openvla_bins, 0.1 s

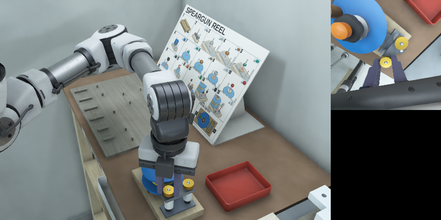R 7 166 710, 0 81 58, 97 14 -19, 24. Base. Camera 1503, 0 -81 -58

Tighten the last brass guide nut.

128 128 128 128 163 153 0 128 128 128
